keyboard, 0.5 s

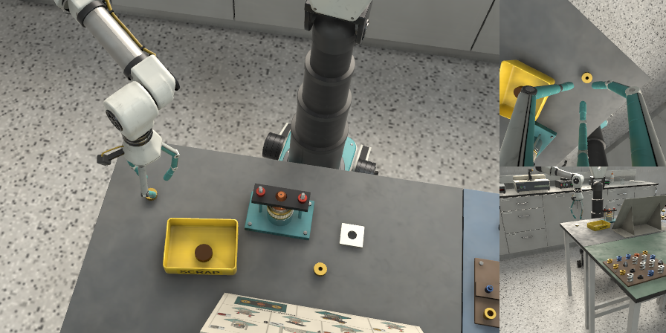R -228 1207 634, 1 100 0, 4 0 100, 43, tips 0 -28 199, 24 14 199, -25 15 200. Base. Camera 2065, -1 87 49, 100 1 0

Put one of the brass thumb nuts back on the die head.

> a6 f26 w1 q1
